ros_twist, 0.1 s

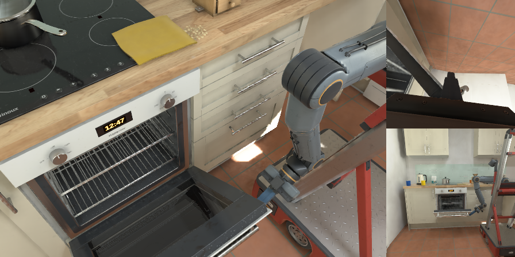R 100 503 460, 3 80 -60, -100 -1 -5, 0. Camera -189 947 1515, 52 -37 -77, -59 -81 -1

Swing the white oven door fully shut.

twist: {linear: {x: 0.136, y: 0.006, z: 0.187}, angular: {x: 0.02, y: -0.08, z: -0.33}}
gripper: {position: 0.000}
